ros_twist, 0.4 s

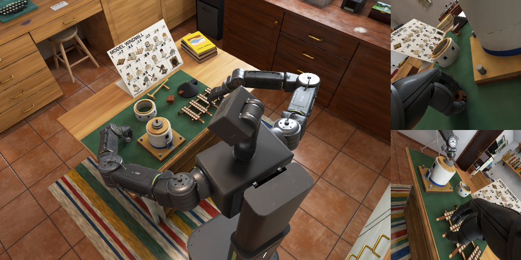R 501 -199 162, 0 0 -100, 65 76 0, 23, tips 12 21 105, 20 57 106, 5 58 106, -8 34 55, -18 33 49. L 648 248 26, 0 1 -100, -72 69 0, 21, tips 13 -21 104, 20 -54 105, 5 -55 105, -8 -34 52, -17 -33 47. Base. Camera -295 353 1226, 53 -29 -80, -51 -86 -3

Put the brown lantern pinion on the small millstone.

right_twist: {linear: {x: 0.000, y: 0.000, z: 0.000}, angular: {x: 0.00, y: 0.00, z: 0.00}}
right_gripper: {position: 0.023}
right_thumb: {thumb_x: 0.000, thumb_y: 0.000, thumb_z: 0.000}
right_index: {index_x: 0.000, index_y: 0.000, index_z: 0.000}
right_middle: {middle_x: 0.000, middle_y: 0.000, middle_z: 0.000}
right_ring: {ring_x: 0.000, ring_y: 0.000, ring_z: 0.000}
right_little: {little_x: 0.000, little_y: 0.000, little_z: 0.000}
left_twist: {linear: {x: -0.006, y: -0.011, z: 0.107}, angular: {x: 0.00, y: 0.00, z: 0.00}}
left_gripper: {position: 0.006}
left_thumb: {thumb_x: 0.000, thumb_y: 0.000, thumb_z: 0.000}
left_index: {index_x: 0.000, index_y: 0.000, index_z: 0.000}
left_middle: {middle_x: 0.000, middle_y: 0.000, middle_z: 0.000}
left_ring: {ring_x: 0.000, ring_y: 0.000, ring_z: -0.003}
left_little: {little_x: -0.002, little_y: 0.000, little_z: -0.003}
cmd_vel: {linear: {x: 0.000, y: 0.000}, angular: {z: 0.000}}
